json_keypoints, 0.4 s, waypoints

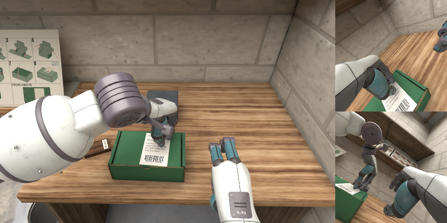R 552 -196 959, 80 18 -57, 55 12 82, 56, tips 21 20 153, 30 96 155, 6 96 154. L 647 -43 914, 5 -1 -100, -97 22 -5, 10, tips 21 -43 153, 30 -72 154, 6 -73 154. Base. Camera 236 -166 1379, 73 20 -65, 25 -97 -1
{"right": {"points": [455.4, -218.0, 1026.4, 531.0, -200.9, 927.3, 572.8, -191.6, 989.8], "thumb": [21.1, 20.1, 153.3], "index": [30.4, 96.1, 154.5], "middle": [6.1, 96.4, 154.2]}, "left": {"points": [641.2, -41.9, 1033.4, 632.8, -39.3, 912.8, 661.6, -45.8, 914.3], "thumb": [21.2, -42.6, 153.1], "index": [29.6, -72.5, 154.4], "middle": [6.0, -72.6, 154.5]}, "base": [0.0, 0.0, 0.000]}

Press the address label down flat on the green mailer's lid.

{"right": {"points": [455.1, -215.6, 1026.6, 530.4, -198.9, 927.0, 572.7, -189.2, 990.0], "thumb": [21.3, 19.5, 153.3], "index": [30.3, 96.4, 154.5], "middle": [6.1, 96.7, 154.1]}, "left": {"points": [631.1, -35.0, 1042.8, 623.1, -32.6, 922.2, 651.7, -39.1, 923.7], "thumb": [20.9, -42.2, 154.0], "middle": [6.0, -72.7, 154.4]}, "base": [-0.1, 0.2, 0.000]}
